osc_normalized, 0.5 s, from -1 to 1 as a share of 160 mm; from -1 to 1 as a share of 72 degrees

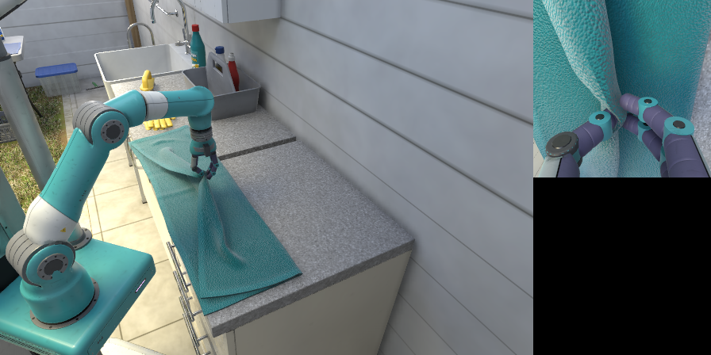R 227 428 957, 0 -1 -100, 71 71 -1, 0, tips 0 -6 123, 10 5 123, -10 5 124. Camera 671 -350 1578, -25 77 -58, 95 31 0

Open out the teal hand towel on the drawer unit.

[0.534, 0.529, 0.001, 0.234, -0.116, 0.002, 1.00, 0.000, 0.000, 0.000, 0.000, 0.000, 0.000, 0.000, 0.000, 0.000]
